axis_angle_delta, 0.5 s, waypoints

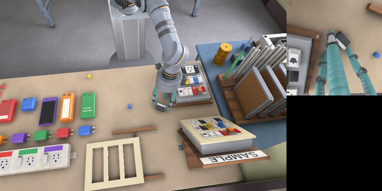R 705 110 21, 10 -6 -99, 86 -50 12, 65. Base. Camera 1081 -36 773, -49 7 -87, 13 99 1

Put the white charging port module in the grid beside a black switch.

position: 0.0 0.0 -0.2; rotation: -0.25 -0.53 0.81 0.1; gripper: 4.4
base: 0.0 0.0 0.0
